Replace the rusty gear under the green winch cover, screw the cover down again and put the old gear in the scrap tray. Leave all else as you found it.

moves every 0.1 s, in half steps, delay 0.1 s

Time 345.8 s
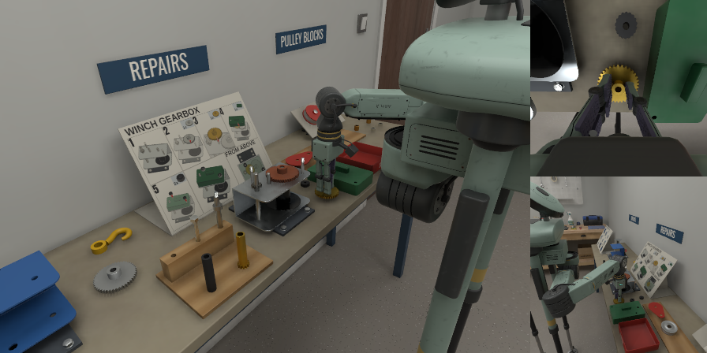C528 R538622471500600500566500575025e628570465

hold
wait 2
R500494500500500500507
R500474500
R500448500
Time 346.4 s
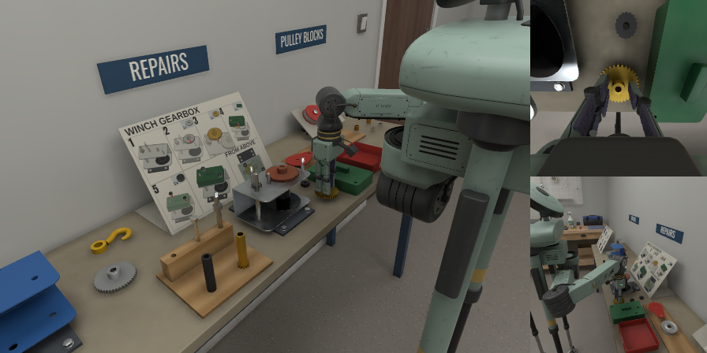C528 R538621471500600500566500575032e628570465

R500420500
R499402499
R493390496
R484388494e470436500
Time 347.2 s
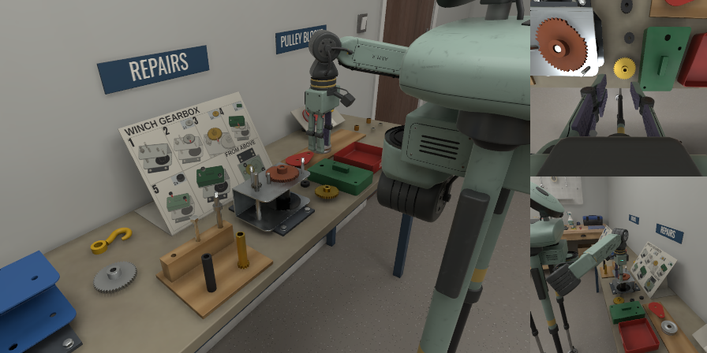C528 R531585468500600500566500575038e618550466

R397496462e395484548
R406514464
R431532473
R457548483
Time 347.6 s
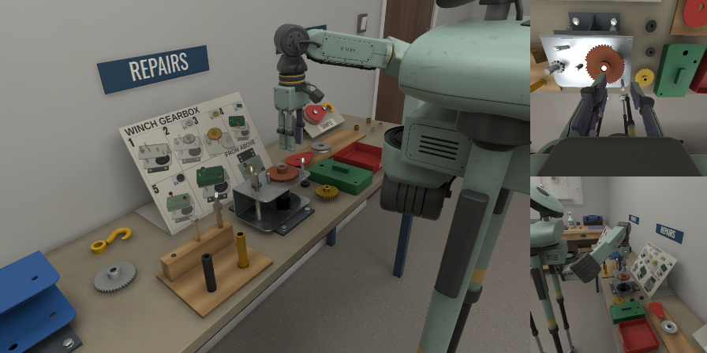C528 R511583460501600500566499576038e597544474

R478558491
R493558499
R500546500
R500532500499500501481e506508503
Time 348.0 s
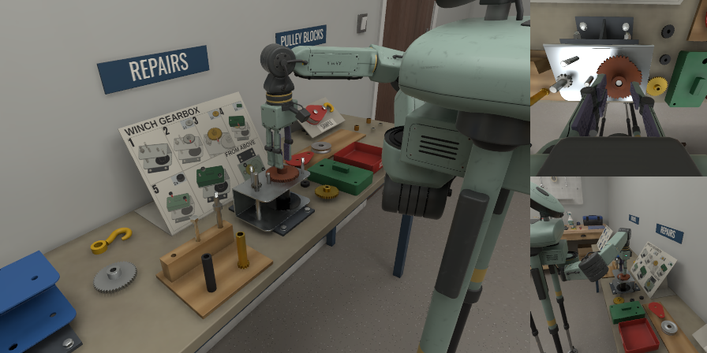C528 R505593458500600500566500575038e592547477

R500516500e504502498
R500508500500500500500
R500502500
hold
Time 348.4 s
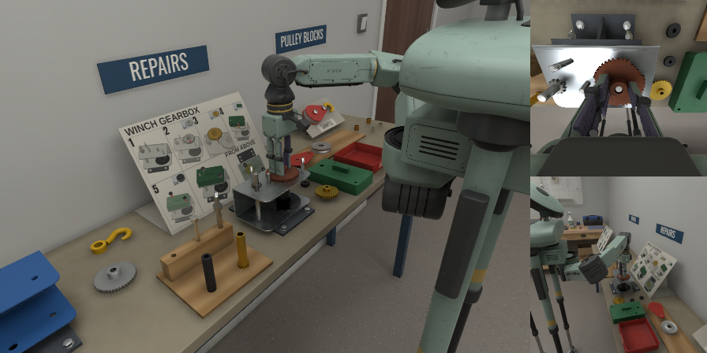C528 R505598458500600500566500575031e593548477

hold
hold
hold
R500500500500500500504
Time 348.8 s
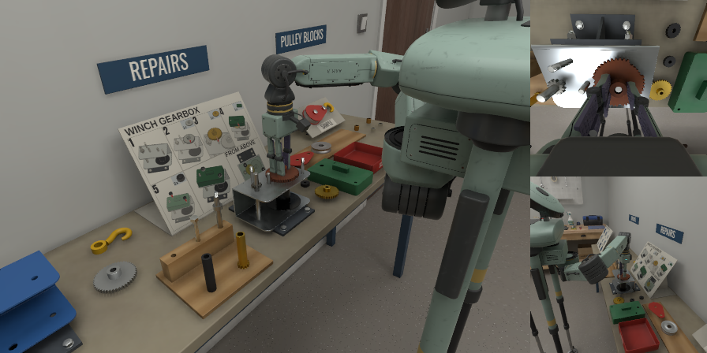C528 R505598458500600500566500575026e593548477

hold
hold
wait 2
R499480499
R499460499
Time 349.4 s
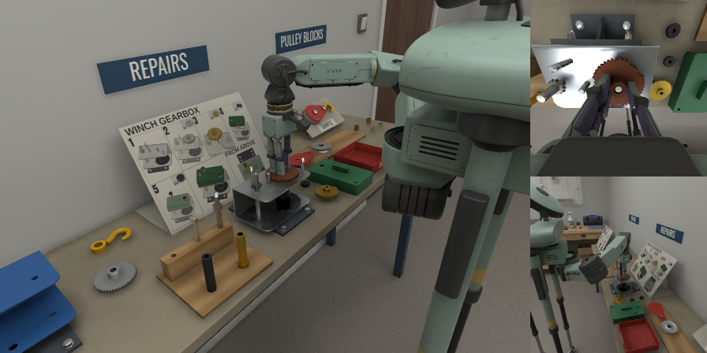C528 R505598458500600500566500575026e593548477

R500436500
R497424497
R489430485
R476438470e460478499
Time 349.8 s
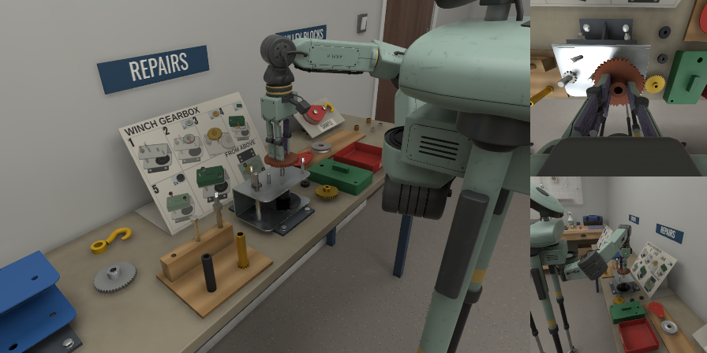C528 R505585458500600500566500575026e592544476

R456458447e435486509
R441474428e409494515
R432488415e396494511
R429496412e389502508
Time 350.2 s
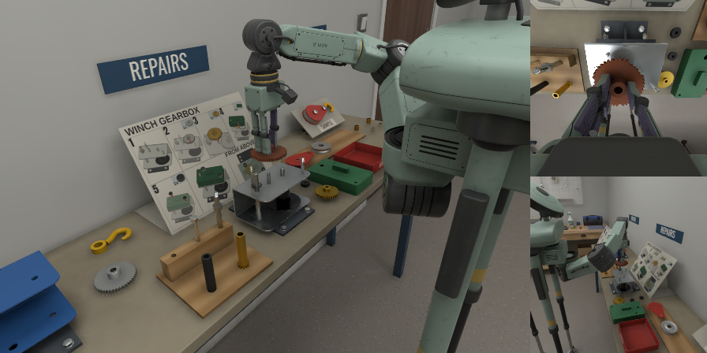C528 R495578446500600500566500575026e579540477

R429498412e388502499
R429498412e383508492
R429498412e386506484
R427498411e389500471
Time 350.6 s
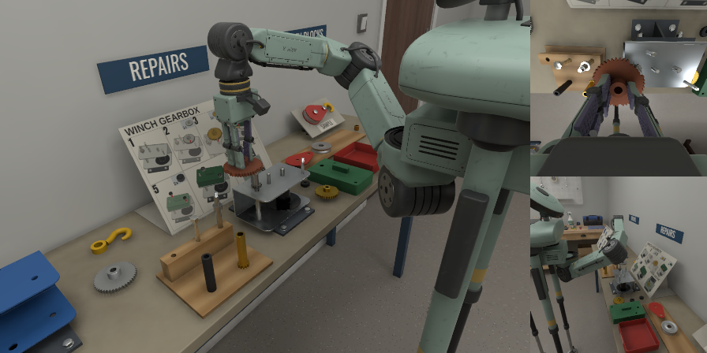C528 R480577427501600500566499575026e555541476

R429498412e389506465
R429498412e394504456
R429498412
R427496411
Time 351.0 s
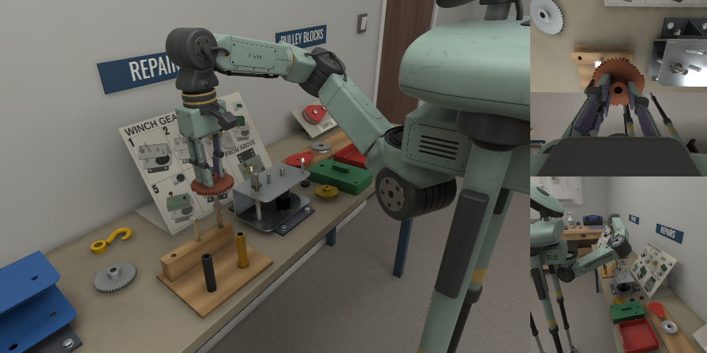C528 R465578409501600500566499575026e531541469

R427496411e404512436
R429498412e406520432
R430500413
R430500413
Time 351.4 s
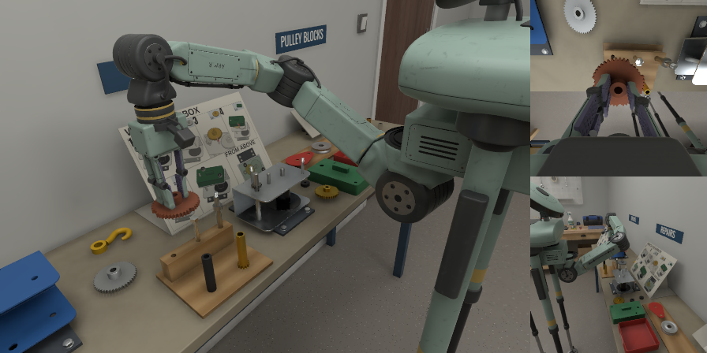C528 R452578392501600500566499575026e511542454

R432516417
R436538424
R452568443
R467590459
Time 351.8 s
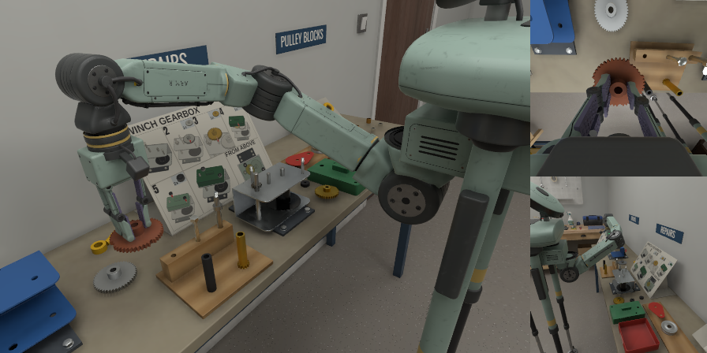C528 R437583372501600500566499575026e497544438

R480606480
R490608493
R496606499
R499592501
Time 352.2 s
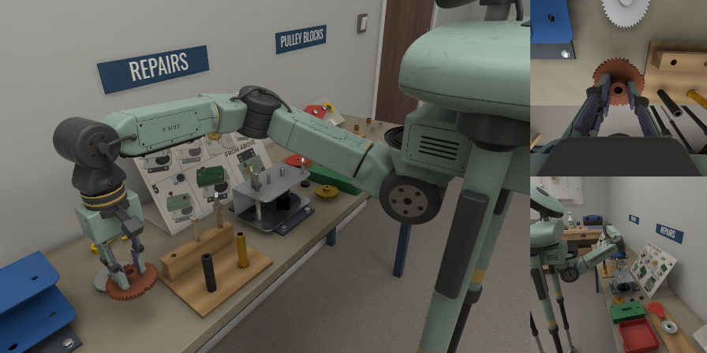C528 R433605368500600500566500575026e492554436

R501576501
R500562503
R500546503
R501530501
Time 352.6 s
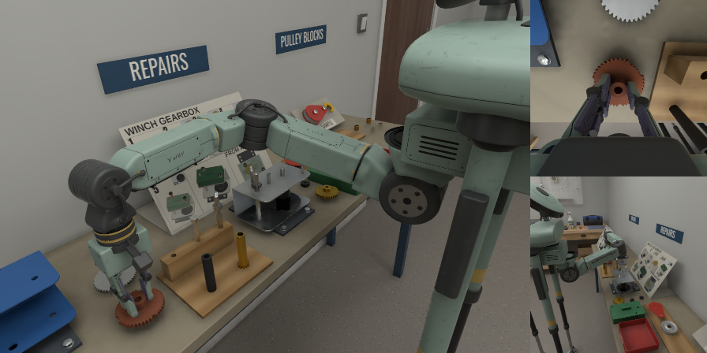C528 R433621368500600500566500575026e490562438

R501512501
hold
R500498500
hold
R500500500500500500512
